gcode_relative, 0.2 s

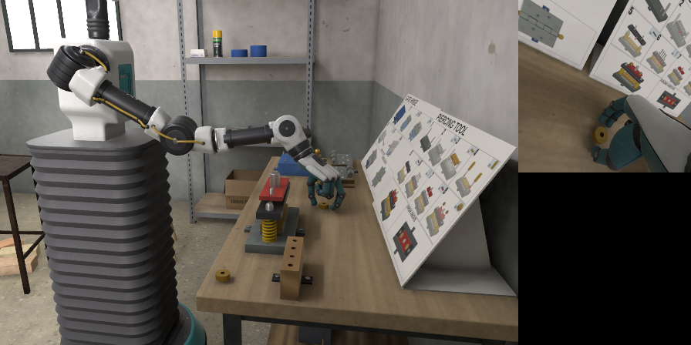R 706 -162 18, 0 0 -100, 95 -30 0, 40, tips 15 20 124, 24 75 126, 6 74 125, -10 40 66, -21 39 60. Base. Camera 705 -1207 411, -16 95 -28, 99 16 -1

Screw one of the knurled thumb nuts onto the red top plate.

G91 G1 X0.3 Y-0.2 Z-0.8
